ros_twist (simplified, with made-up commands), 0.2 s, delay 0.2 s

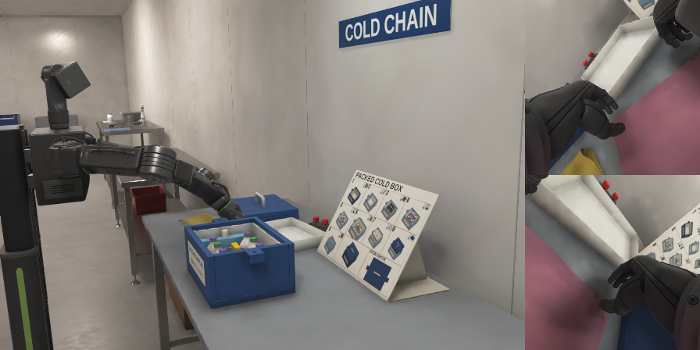R 598 -270 35, -3 -17 -99, 99 -16 0, 31, tips 13 18 105, 17 62 106, 3 61 106, -10 62 102, -24 64 92. L 605 -100 49, 0 0 -100, -98 20 0, 25, tips 12 -21 104, 18 -58 105, 3 -58 105, -11 -59 102, -23 -61 92. Base. Camera 120 -1801 563, 33 92 -18, 94 -35 -4

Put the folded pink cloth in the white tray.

right_twist: {linear: {x: -0.023, y: 0.029, z: 0.100}, angular: {x: 0.05, y: -0.02, z: 0.16}}
right_gripper: {position: 0.040}
right_thumb: {thumb_x: -0.001, thumb_y: -0.034, thumb_z: 0.000}
right_index: {index_x: 0.000, index_y: 0.030, index_z: 0.000}
right_middle: {middle_x: 0.000, middle_y: 0.035, middle_z: 0.000}
right_ring: {ring_x: 0.000, ring_y: 0.035, ring_z: 0.000}
right_little: {little_x: 0.005, little_y: 0.024, little_z: 0.000}
left_twist: {linear: {x: -0.037, y: 0.027, z: 0.077}, angular: {x: 0.00, y: -0.01, z: 0.04}}
left_gripper: {position: 0.035}
left_thumb: {thumb_x: -0.001, thumb_y: 0.039, thumb_z: 0.000}
left_index: {index_x: 0.000, index_y: -0.035, index_z: 0.000}
left_middle: {middle_x: 0.000, middle_y: -0.035, middle_z: 0.000}
left_ring: {ring_x: 0.000, ring_y: -0.035, ring_z: 0.000}
left_little: {little_x: 0.000, little_y: -0.034, little_z: 0.000}
cmd_vel: {linear: {x: 0.000, y: 0.000}, angular: {z: 0.00}}
